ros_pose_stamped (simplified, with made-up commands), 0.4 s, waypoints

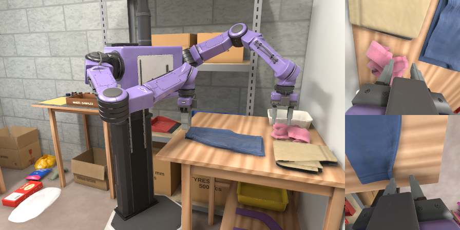R 316 4 82, 0 0 -100, 52 -86 0, 38. L 568 316 87, 0 0 -100, -85 -52 0, 48. Base. Camera 975 -654 393, -72 64 -28, 66 75 -1
right_pose: {position: {x: 0.3156, y: 0.0043, z: 0.0823}, orientation: {x: -0.963, y: -0.269, z: -0.001, w: 0.000}}
right_gripper: {position: 0.0381}
left_pose: {position: {x: 0.5680, y: 0.3161, z: 0.0865}, orientation: {x: -0.872, y: 0.489, z: 0.001, w: 0.000}}
left_gripper: {position: 0.0475}
base: {forward: 0.0000, left: 0.0000, turn_left: 0.000}

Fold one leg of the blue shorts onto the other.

right_pose: {position: {x: 0.3154, y: 0.0040, z: 0.0825}, orientation: {x: -0.963, y: -0.269, z: -0.001, w: 0.001}}
left_pose: {position: {x: 0.5390, y: 0.2832, z: 0.0695}, orientation: {x: -0.872, y: 0.489, z: -0.015, w: 0.021}}
left_gripper: {position: 0.0445}
